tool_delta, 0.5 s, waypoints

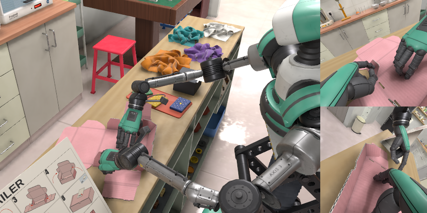R -57 860 916, -2 100 -3, -27 -3 -96, 96, tips 15 -16 122, 21 102 125, 4 108 123, -13 107 122, -28 103 103. L -105 840 773, 11 94 31, 91 3 -41, 0, tips 33 -78 95, 31 -109 121, 6 -40 64, -10 -37 59, -22 -38 54. Base. Camera 873, 3 59 80, 100 -5 0

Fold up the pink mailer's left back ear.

R501496521503502500495t500509503i500501500m500497502r500500500l500501499 L507490515492489511500t500500500i498498500m500500500r500500500l501501501
